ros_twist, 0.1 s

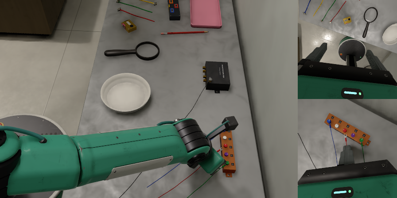R 768 -368 25, 42 26 -87, 51 -86 -1, 0. L 539 187 301, 0 0 -100, 0 -100 0, 110. Camera 566 -738 757, 7 62 -79, 99 -10 0

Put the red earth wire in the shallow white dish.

right_twist: {linear: {x: -0.032, y: -0.020, z: 0.054}, angular: {x: 0.00, y: 0.00, z: 0.00}}
right_gripper: {position: 0.000}
left_twist: {linear: {x: 0.000, y: 0.000, z: 0.000}, angular: {x: 0.00, y: 0.00, z: 0.00}}
left_gripper: {position: 0.110}
